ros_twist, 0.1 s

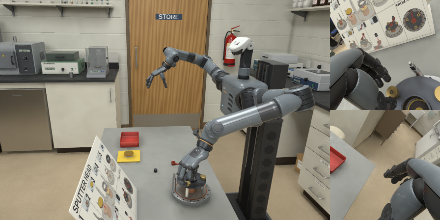R 520 -272 291, 0 -1 -100, 100 0 0, 96, tips 17 -13 122, 29 106 123, 6 107 125, -18 107 121. L 452 513 103, 2 0 -100, -84 -54 -2, 29, tips 16 -24 124, 26 -69 125, 6 -69 125, -13 -41 66. Base. Camera 636 1342 681, -10 -94 -33, -99 10 2

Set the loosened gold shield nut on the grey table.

right_twist: {linear: {x: 0.000, y: 0.000, z: 0.000}, angular: {x: 0.00, y: 0.00, z: 0.00}}
right_gripper: {position: 0.096}
right_thumb: {thumb_x: 0.000, thumb_y: 0.000, thumb_z: 0.000}
right_index: {index_x: 0.000, index_y: 0.000, index_z: 0.000}
right_middle: {middle_x: 0.000, middle_y: 0.000, middle_z: 0.000}
right_ring: {ring_x: 0.000, ring_y: 0.000, ring_z: 0.000}
left_twist: {linear: {x: 0.001, y: 0.005, z: -0.037}, angular: {x: 0.00, y: 0.00, z: 0.00}}
left_gripper: {position: 0.028}
left_thumb: {thumb_x: 0.000, thumb_y: 0.000, thumb_z: 0.000}
left_index: {index_x: 0.000, index_y: 0.000, index_z: 0.000}
left_middle: {middle_x: 0.000, middle_y: 0.000, middle_z: 0.000}
left_ring: {ring_x: 0.000, ring_y: 0.000, ring_z: 0.000}
cmd_vel: {linear: {x: 0.000, y: 0.000}, angular: {z: 0.00}}
